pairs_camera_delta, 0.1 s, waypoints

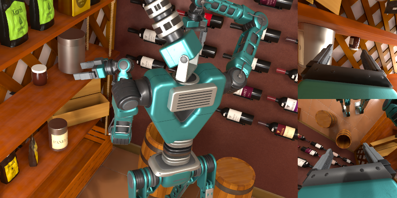R 179 -235 1626, -11 82 56, -92 13 -36, 94. L -298 -123 1639, -97 10 24, -15 54 -83, 89. Camera 1962, 11 -82 -56

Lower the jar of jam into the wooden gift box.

R: position x=+0 y=+0 z=+0 | L: position x=-25 y=-4 z=-15 rotation rx=+0.3 ry=-1.2 rz=+1.0
